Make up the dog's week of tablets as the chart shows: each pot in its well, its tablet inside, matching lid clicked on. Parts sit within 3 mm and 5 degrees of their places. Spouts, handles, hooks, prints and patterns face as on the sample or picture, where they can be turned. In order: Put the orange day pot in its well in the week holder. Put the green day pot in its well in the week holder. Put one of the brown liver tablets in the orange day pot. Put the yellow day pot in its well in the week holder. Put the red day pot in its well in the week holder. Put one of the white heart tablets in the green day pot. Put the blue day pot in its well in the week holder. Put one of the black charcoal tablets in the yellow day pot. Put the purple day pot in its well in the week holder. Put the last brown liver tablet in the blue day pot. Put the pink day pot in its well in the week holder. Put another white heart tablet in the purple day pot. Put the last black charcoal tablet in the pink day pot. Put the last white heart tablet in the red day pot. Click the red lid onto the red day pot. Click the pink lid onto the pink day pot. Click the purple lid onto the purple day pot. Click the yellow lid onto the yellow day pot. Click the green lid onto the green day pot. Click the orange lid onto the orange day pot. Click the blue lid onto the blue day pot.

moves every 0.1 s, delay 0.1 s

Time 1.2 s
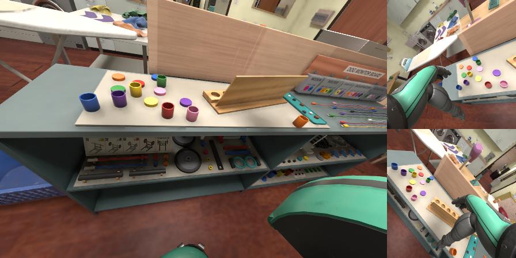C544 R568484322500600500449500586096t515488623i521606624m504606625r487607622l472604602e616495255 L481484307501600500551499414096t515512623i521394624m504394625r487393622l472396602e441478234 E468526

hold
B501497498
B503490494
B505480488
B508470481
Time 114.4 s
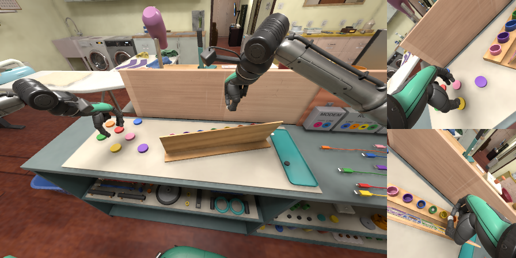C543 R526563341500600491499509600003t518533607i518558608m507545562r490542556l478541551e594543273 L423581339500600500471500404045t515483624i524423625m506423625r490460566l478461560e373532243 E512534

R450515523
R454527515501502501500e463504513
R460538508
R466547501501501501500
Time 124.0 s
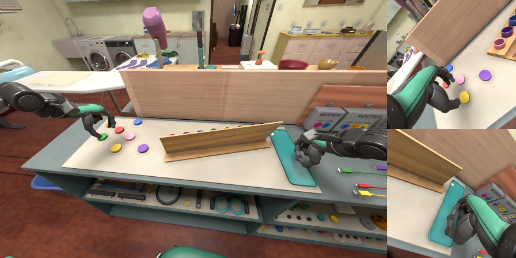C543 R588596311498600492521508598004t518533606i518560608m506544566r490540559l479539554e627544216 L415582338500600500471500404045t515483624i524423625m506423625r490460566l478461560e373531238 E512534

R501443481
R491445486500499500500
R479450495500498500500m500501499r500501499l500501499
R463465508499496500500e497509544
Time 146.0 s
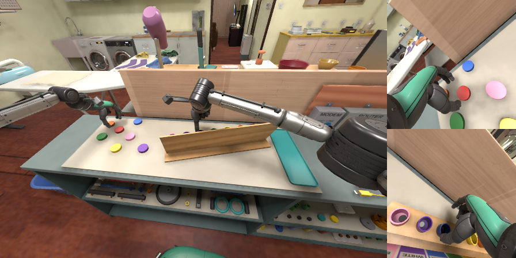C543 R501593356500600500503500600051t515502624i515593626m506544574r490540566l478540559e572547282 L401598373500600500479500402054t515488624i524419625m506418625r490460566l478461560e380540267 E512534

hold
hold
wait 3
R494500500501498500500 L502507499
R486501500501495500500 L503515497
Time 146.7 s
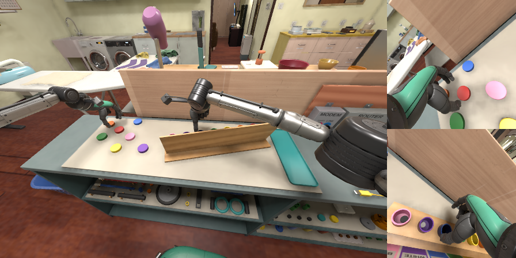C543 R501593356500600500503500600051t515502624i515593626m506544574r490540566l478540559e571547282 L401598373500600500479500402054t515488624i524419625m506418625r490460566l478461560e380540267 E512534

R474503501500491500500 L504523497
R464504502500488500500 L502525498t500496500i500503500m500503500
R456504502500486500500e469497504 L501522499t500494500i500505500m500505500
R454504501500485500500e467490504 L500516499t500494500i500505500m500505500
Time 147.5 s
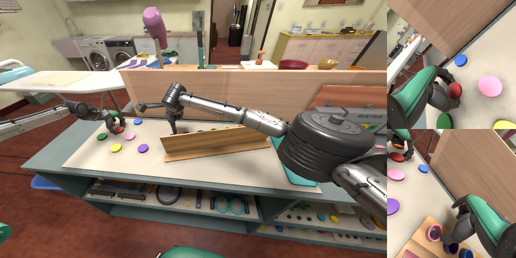C543 R474596357501600500472500596051t515502624i515593626m506544574r490540566l478540559e552545285 L402610372500600500479500402042t515482624i524426625m506425626r490460566l478461560e381542268 E512534

R493500501 Lt500494499i499501499m500501499r500500499l501500499
R497500500501499500500 Lt501489498i499503499m500503498r500500497l501500497
Lt501488498i500505499m500505498
Li500506500m500506499r500500497
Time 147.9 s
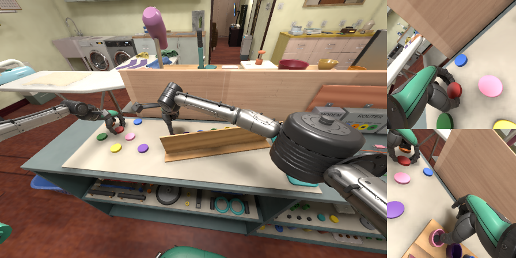C543 R471596357500600500469500595051t515502624i515593626m506544574r490540566l478540559e549545285 L402610372500600500479500402040t515480624i523425625m506425625r490460564l479461558e381542268 E512534

Lr500500497l501499497
hold
Lr500500497
Lr500499497l500500498
hold
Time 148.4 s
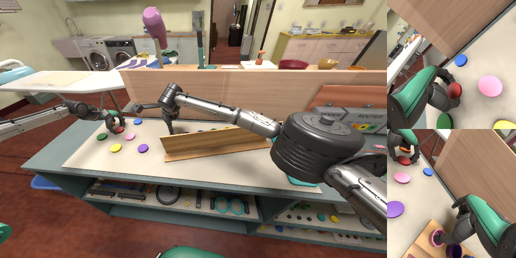C543 R471596357500600501469499595051t515502624i515593626m506544574r490540566l478540559e549545285 L402610372500600500479500402040t515480624i524426626m506426625r490460560l479460554e381542268 E512534

Lr500499498l500500498
R501501500
R503507501
R504514501499500500500 Lr500499499l500499499
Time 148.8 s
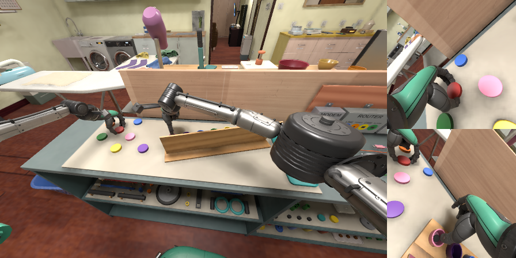C543 R471596358500600501469499595051t515502624i515593626m506544574r490540566l478540559e549546285 L402610372500600500479500402040t515480624i524426626m506426625r490459558l479460552e381542268 E512534

R503520501
R501522500
R500517500 Lr499499499l500499499
R500511500
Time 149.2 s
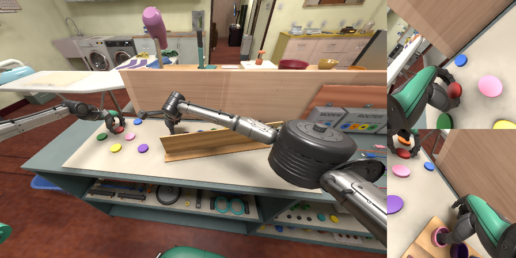C543 R472604358500600500469500595051t515502624i515593626m506544574r490540566l478540559e549549284 L402610372500600500479500402040t515480624i524426626m506426625r490458557l478459551e381542268 E512534

R498504500
R497501499
R496500498
R497499499
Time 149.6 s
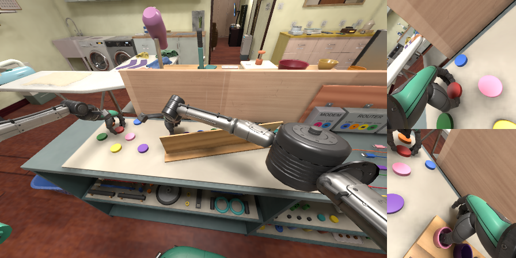C543 R471606358500600500469500595052t515501624i515593626m506544574r490540566l478540559e548550284 L402610372500600500479500402040t515480624i524426626m506426625r490458556l478458551e381542268 E512534

R498491499
R500481500 L500498500
R504466499501499500500e510483504 L501491500
R509454497e516478504 L501480500
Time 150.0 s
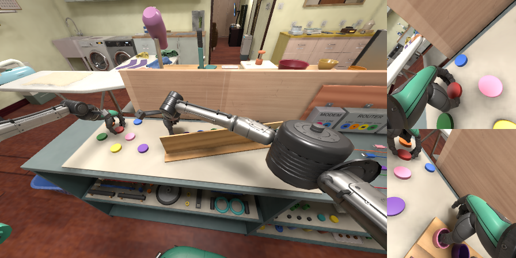C543 R471601358500600500469500595052t515501624i515593626m506544574r490540566l478540559e548549284 L402610372500600500479500402040t515480624i524426626m506426625r490458556l478458551e381542268 E512534

R516447496500498500500e522471504 L504465499500502499500
R521447494e526467502 L509454499500505499500
R528451492499498500500e532471500 L525461498500506500500
R534457491499497500500e536479497 L543475498500507500500
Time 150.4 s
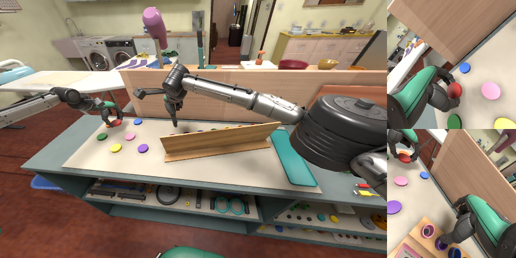C543 R477581356500600501467500594052t515501624i515593626m506544574r490540566l478540559e556538285 L404595371500600500475500403040t515480624i524426626m506426625r490458556l478458551e380540266 E512534

R543468490500497500500e544488493 L555489498500507500500
R550479488500497500500e550496489 L558496498500506500500
R554490486499497500500e551507486 L559500496500506500500
R556497486499497500500e550510482 L558500496500506500500
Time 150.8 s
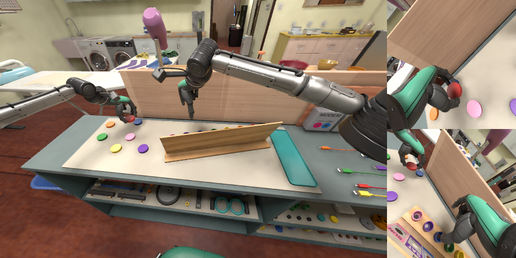C543 R495569351500600501463499593052t515501624i515593626m506544574r490540566l478540559e573532283 L426591370500600500467500406040t515480624i524426626m506426625r490458556l478458551e382540270 E512534

R557501487e549508478 L558499497500505499500
R556501486499498500500e547506475 L559500497500505499500e516501522
R556502486499498500500e544506472 L559501496500506500500
R556500486499497500500e541505469 L558499496500506500500
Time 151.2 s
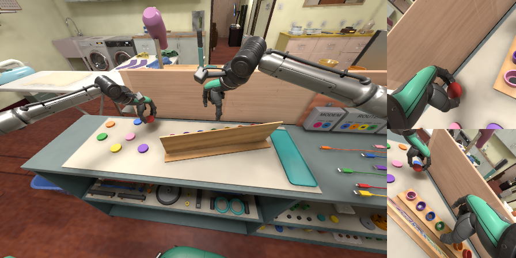C543 R517569346500600501460499592052t515501624i515593626m506544574r490540566l478540559e593536274 L449592369500600500460500409040t515480624i524426626m506426625r490458556l478458551e387541278 E512534

R556501486e538504467 L558500496500506500500
R556501486499498499500 L558500496500506500500
R555501486500498499500 L558500496500506500500
R555501486500497500500 L558499497500505499500
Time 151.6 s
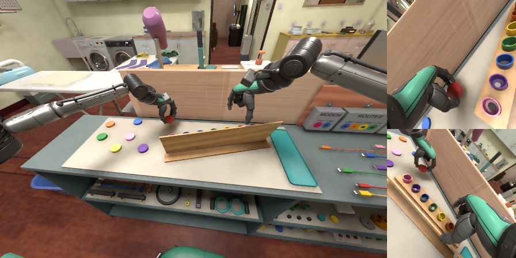C543 R540569340500600500457500590052t515501624i515593626m506544574r490540566l478540559e609537261 L473592367500600500452500412040t515480624i524426626m506426625r490458556l478458551e396542288 E512534

R555501486499497500500 L558499497500505499500
R556500486499497500500 L558500496500506500500e536501523
R555500486 L558500496501506500500t499490499i499506499r500499500e538500521
R555500486500498500500 L558500496501506500500e540500519
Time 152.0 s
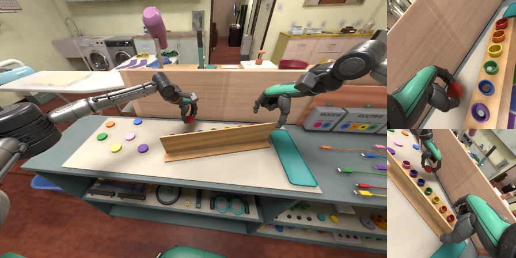C543 R563569334500600500454500589052t515501624i515593626m506544574r490540566l478540559e619539246 L497592365500600499445500416040t515480624i524426626m506426625r490458556l478458551e410544298 E512534

R555500486500498500500 L558500496501505500500
R555500486500498500500 L558500496500505500500
R555500486500498500500 L558499496500506499500t501489498
R555501486499497499500e506495475 L558499496501506499500
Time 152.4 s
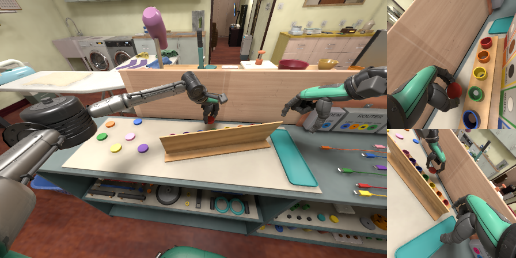C543 R585570329500600501451499587052t515501624i515593626m506544574r490540566l478540559e625539232 L520592364500600499439499421040t514481624i524426626m506426625r490457556l478458551e427544305 E512534

R556501486499497499500 L557500496501505500500
R555502486500497500500 L557499496501505500500e553496502
R554508486500498500500 L558500496501506500500e555496498
R551515487500498500500 L557499497501506499500
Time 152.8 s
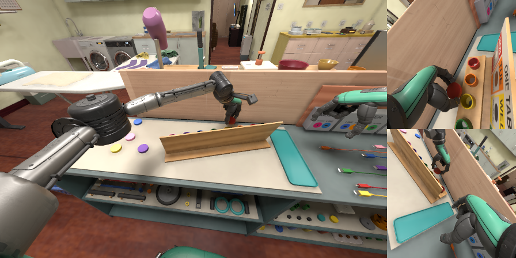C543 R608571323500600500448499585052t515501624i515593626m506544574r490540566l478540559e627538222 L544592362500600500433500426040t514481624i524426626m506426625r490457556l478458551e448545307 E512534

R543522489499498500500 L552500497501505499500
R534525491500498499500 L545499498501504499500
R522522494500499499500 L533499498501503500500t502489498
R513515496 L521499499501502500500
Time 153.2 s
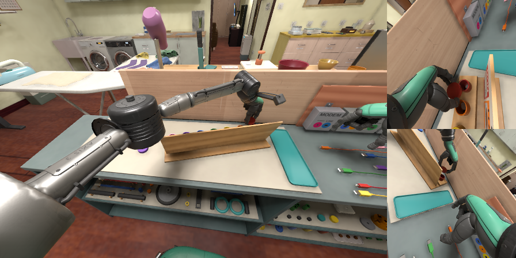C543 R624580318500600500446500584052t515501624i515593626m506544574r490540566l478540559e627538218 L564592361500600500428500431040t514481624i524426626m506426625r490457556l478458551e470544303 E512534

R505507499 L510499500
R501502500
R499500500500499500500
L499500500
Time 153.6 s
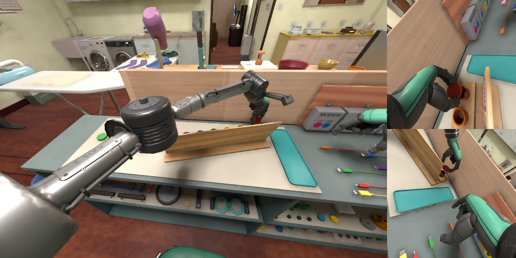C543 R627583318500600500446500584052t515501624i515593626m506544574r490540566l478540559e627539218 L568592361500600500427501432040t515481624i524426626m506426625r490457556l478458551e478543300 E512534

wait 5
R499499500
hold
R499499500
hold
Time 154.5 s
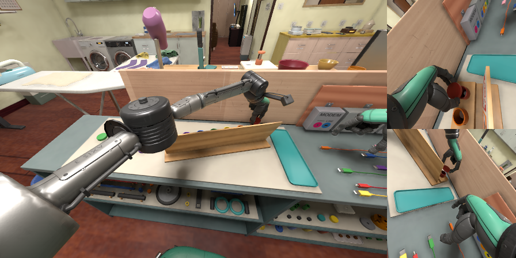C543 R626583318500600500445500583052t515501624i515593626m506544574r490540566l478540559e627539218 L568592361500600501427501432040t515481624i524426626m506426625r490457556l478458551e478543300 E512534

hold
L500502499501500500500
L501504497503500500500
L501507495506500500500
L501509493508500499500
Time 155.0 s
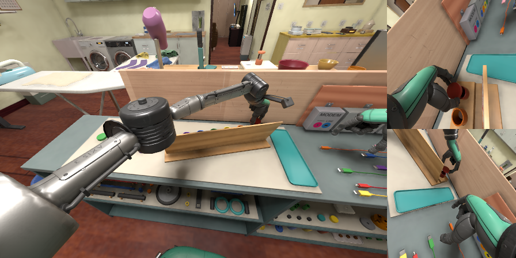C543 R626583318500600500445500583052t515501624i515593626m506544574r490540566l478540559e627539218 L568593360500600503427503432040t515481624i524426626m506426625r490457556l478458551e477544300 E512534

L501510493508501499500
L500508494506501499500e491501504
L500506497
L500504499501500500500
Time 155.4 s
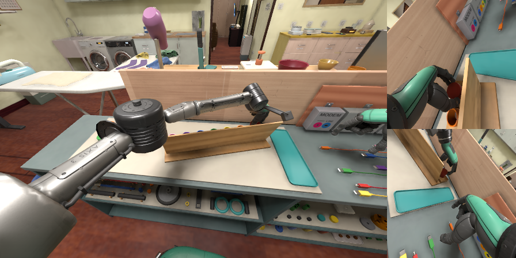C543 R626583318500600500445500583052t515501624i515593626m506544574r490540566l478540559e627539218 L569597358502599513427510433040t515481624i524426626m506426625r490457556l478458551e472546302 E512534

L500503501
L500502503
L500502504497500500500
L500502503493499500500
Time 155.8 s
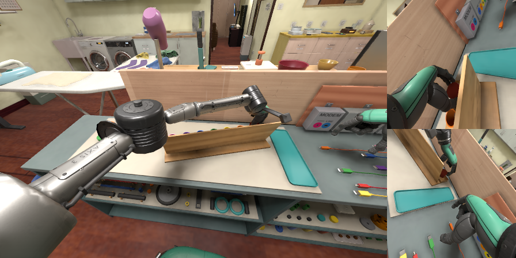C543 R626583318500600500445500583052t515501624i515593626m506544574r490540566l478540559e627539218 L569598359501599513427510433040t515481624i524426626m506426625r490457556l478458551e472546302 E512534

L500503502489499500500
L500503501489500500500
L499502500493500500500
L499500500497500500500
